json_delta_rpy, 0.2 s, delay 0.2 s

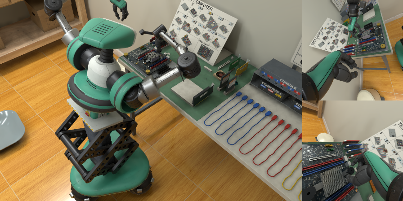R 517 66 921, 0 0 -100, 77 64 0, 20, tips 16 23 124, 16 71 125, 6 43 73, -10 41 64, -22 40 56. L 455 364 1024, 1 0 -100, -49 87 0, 13, tips 15 -33 125, 24 -61 126, 7 -61 126, -10 -41 66, -21 -39 59. Base. Camera -416 -951 1964, 44 51 -74, 76 -65 -1

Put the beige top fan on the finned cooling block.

{"right": {"position": {"x": -0.8, "y": -0.5, "z": 8.2}, "grip": 0.20, "ring": {"ring_x": 0.0, "ring_y": -1.1, "ring_z": 1.0}, "little": {"little_x": 0.7, "little_y": -0.1, "little_z": 1.4}}}
